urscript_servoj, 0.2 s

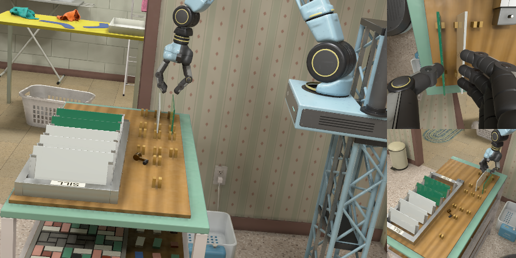R joints 28 28 7 119 -1 28 -24, 605 -200 171, 9 2 -100, 99 7 10, 27, tips 0 -26 175, 30 24 178, 0 24 178, -30 24 178. Torso joints 613. Camera 424 1785 679, 3 -95 -32, -99 -8 13
servoj([0.4852, 0.4962, 0.1295, 2.0810, -0.0184, 0.4877, -0.4260])
rq_move(210)
set_thumb([0.000, -0.026, 0.175])
set_index([0.030, 0.024, 0.178])
set_middle([0.000, 0.024, 0.178])
set_ring([-0.030, 0.024, 0.178])
set_torso([0.613])

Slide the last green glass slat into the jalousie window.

servoj([0.5239, 0.5105, 0.1444, 2.1104, -0.0390, 0.4316, -0.5000])
set_thumb([0.000, -0.027, 0.175])
set_index([0.030, 0.023, 0.178])
set_middle([0.000, 0.023, 0.178])
set_ring([-0.030, 0.023, 0.178])
